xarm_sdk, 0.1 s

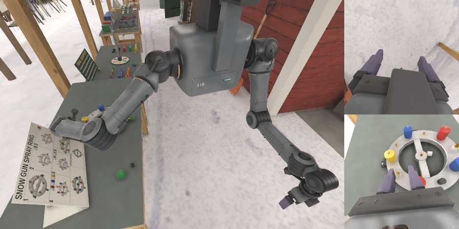R -179 -700 114, -78 10 -62, 11 99 2, 36. L 542 205 48, 0 0 -100, 0 -100 0, 94. Base. Camera 641 -354 832, -70 19 -69, 28 96 -3
right.set_servo_cartesian([-179.3, -700.3, 113.9, 178.3, -51.8, 175.0])
right.set_gripper_position(322)
left.set_servo_cartesian([541.9, 205.2, 47.7, -180.0, 0.0, 0.0])
left.set_gripper_position(850)
base.move(0.0, 0.0, 0.0)

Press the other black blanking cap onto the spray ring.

right.set_servo_cartesian([-136.8, -666.1, 114.0, 173.8, -45.4, 181.5])
left.set_servo_cartesian([542.4, 206.0, 47.7, -180.0, 0.0, 0.0])
base.move(-0.1, 0.0, 0.0)
